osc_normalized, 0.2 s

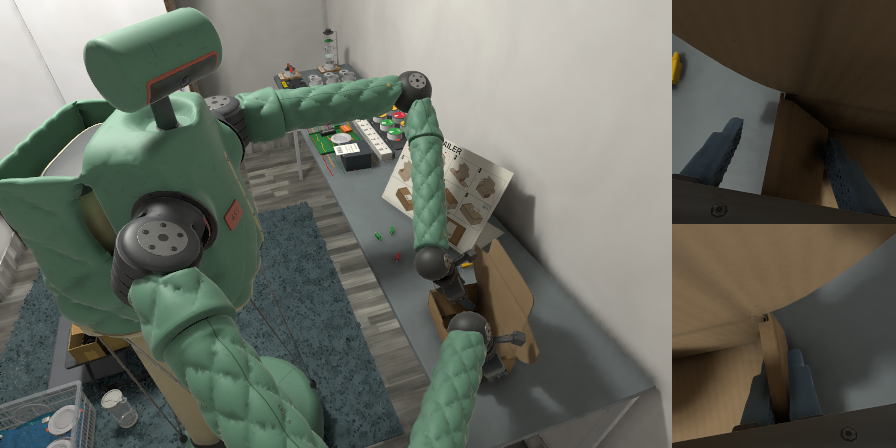R 762 -185 30, 49 8 -87, 17 -99 0, 9. L 727 38 46, 55 19 -81, 15 -98 -12, 70. Base. Camera 424 -737 989, -5 76 -65, 100 2 -5

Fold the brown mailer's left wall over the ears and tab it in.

[0.000, 0.000, 0.000, 0.000, 0.000, 0.000, 1.00, 0.004, 0.004, -0.008, 0.013, -0.006, -0.002, -0.28, 0.000, 0.001, 0.001]
